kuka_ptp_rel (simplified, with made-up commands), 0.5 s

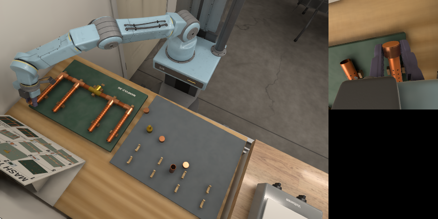R joints 28 68 -24 46 25 65 -72, 702 -413 55, 38 -1 -93, -1 -100 1, 26. Torso joints 536. Base. Camera 873 254 883, -45 -17 -88, -46 89 7

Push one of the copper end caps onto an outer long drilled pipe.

PTP_REL {A1 0.06, A2 0.25, A3 0.15, A4 0.12, A5 0.18, A6 -0.43, A7 -0.05}
GRIP(0.0)
